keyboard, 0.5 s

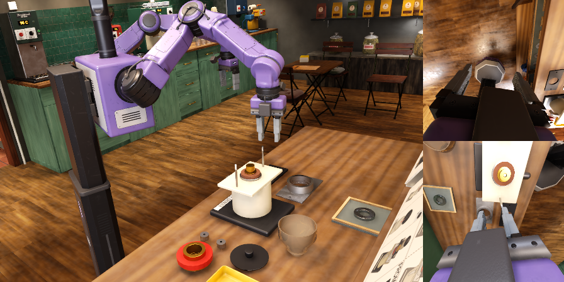R 141 398 976, 0 100 0, -92 0 39, 38. L 53 380 1591, 0 100 0, 52 0 -85, 94. Base. Camera 633, -3 38 93, 100 8 0

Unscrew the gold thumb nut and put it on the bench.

R> a32 f13 s23 e21
